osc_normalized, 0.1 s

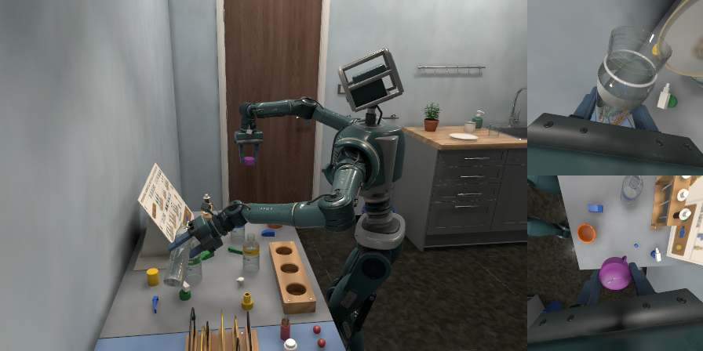R 505 42 287, 0 1 -100, 76 65 1, 49. L 450 629 175, 68 53 -51, -22 -52 -83, 54. Base. Camera -165 1419 753, 38 -87 -33, -92 -40 1

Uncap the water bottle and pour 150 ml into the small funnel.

[0.000, 0.000, 0.000, 0.000, 0.000, 0.000, 0.28, 0.005, -0.008, 0.020, 0.032, 0.012, 0.000, 0.19, 0.000, 0.000, 0.000]
